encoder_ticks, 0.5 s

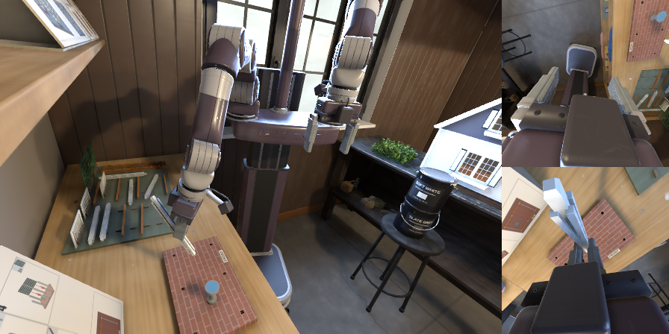R joints 17 46 26 76 -25 33 109, 484 -370 1021, -4 -23 -97, -97 24 -2, 13. L joints -28 21 5 99 0 54 28, 414 0 1243, 0 0 -100, 0 -100 0, 94. Torso joints 899. Base. Camera 931 -300 1448, -87 17 -46, 14 98 11
2238,2567,2347,2912,1762,2422,3284,13,1729,2289,2107,3178,2047,2666,2368,94,899,0,0,2048

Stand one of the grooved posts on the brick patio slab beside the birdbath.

2061,2810,2306,2633,1425,2548,3444,0,1729,2288,2107,3179,2047,2666,2368,94,899,0,0,2048
